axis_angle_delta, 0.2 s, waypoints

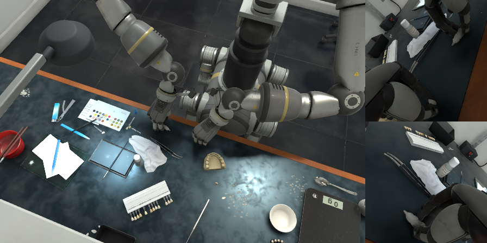R 488 -205 13, -1 0 -100, 99 -17 -1, 8, tips 14 29 104, 20 49 105, 5 50 105, -9 36 47, -18 35 43. L 489 -65 13, 0 0 -100, -82 57 0, 0, tips 13 -31 105, 14 -48 106, 5 -37 59, -8 -34 52, -17 -33 48. Camera 870 -13 836, -45 -14 -88, -34 94 3

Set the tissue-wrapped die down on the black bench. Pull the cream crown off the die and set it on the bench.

right position: 0.0 0.0 0.1; gripper: 0.6; thumb: 0.0 -0.1 0.0; index: 0.0 0.0 0.0; middle: 0.0 0.0 0.0; ring: 0.0 -0.1 0.0; little: 0.0 0.0 0.0
left position: 0.0 0.0 -0.1; rotation: 0.67 0.69 0.26 0.2; thumb: 0.0 0.1 0.0; middle: 0.0 0.0 0.0; ring: 0.0 0.0 0.0; little: 0.0 0.0 0.0
